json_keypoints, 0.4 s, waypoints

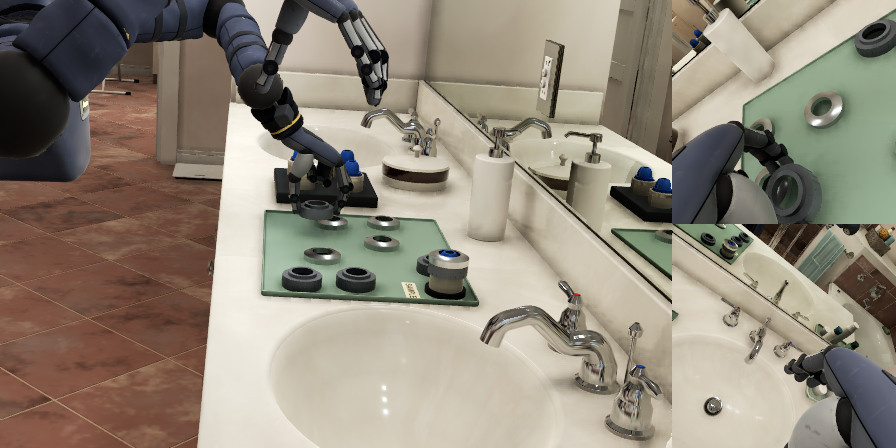R 391 -420 335, 0 0 -100, 98 -20 0, 96, tips 15 -12 123, 21 106 124, 4 106 125, -13 107 122, -28 104 102. L 501 94 52, 0 0 -100, -100 -7 0, 50, tips 15 -13 125, 24 -78 125, 7 -78 125, -10 -40 60, -21 -39 55. Base. Camera 202 -1426 497, 20 93 -29, 98 -19 8
{"right": {"points": [391.3, -420.4, 454.9, 333.9, -408.8, 335.2, 447.6, -431.7, 334.7], "thumb": [15.0, -12.0, 123.1], "index": [21.1, 105.6, 124.2], "middle": [4.0, 106.3, 125.3], "ring": [-12.5, 106.7, 121.6], "little": [-28.1, 104.4, 102.2]}, "left": {"points": [500.4, 94.3, 172.1, 465.6, 91.4, 52.0, 535.5, 96.5, 52.1], "thumb": [15.1, -13.1, 124.5], "index": [23.7, -78.0, 125.3], "middle": [6.7, -78.4, 125.0], "ring": [-9.7, -40.2, 60.1], "little": [-21.1, -39.5, 54.7]}, "base": [0.0, 0.0, 0.000]}

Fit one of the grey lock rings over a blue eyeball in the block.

{"right": {"points": [391.1, -419.9, 455.0, 333.8, -408.4, 335.2, 447.5, -431.2, 334.7]}, "left": {"points": [507.6, 195.5, 210.0, 484.8, 180.0, 89.9, 530.3, 211.6, 90.0], "thumb": [15.1, -31.1, 121.5], "index": [22.8, -69.5, 124.1], "middle": [6.5, -68.6, 122.9], "ring": [-9.7, -41.3, 57.4], "little": [-21.2, -40.6, 52.5]}, "base": [-0.1, 0.0, 0.000]}
